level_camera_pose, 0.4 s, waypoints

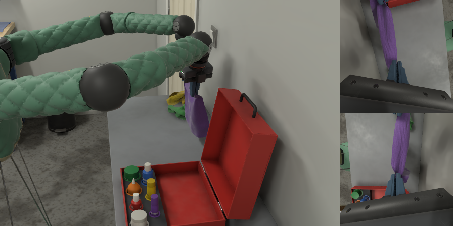R 94 572 1319, -5 97 24, 91 -6 41, 2. L 66 573 1477, 4 97 -24, -96 10 25, 2. Base. Camera 831, 0 45 90, 100 -1 0
R523643580495597524591494541002 L517643619504597476404510525002 B500500500

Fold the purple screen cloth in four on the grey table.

R518653577496597523591494542006 L512651617504597476404510525003
